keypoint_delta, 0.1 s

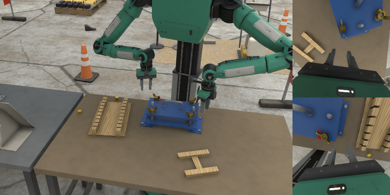R 10 875 1505, 0 100 0, -98 0 -19, 37. L 312 851 1256, 0 100 0, 63 0 78, 38. Base. Camera 1879, 1 53 85, 100 -1 0

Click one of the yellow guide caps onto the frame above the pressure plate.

R446517532500500499499500502 L536494478492500505509500494 B500500500
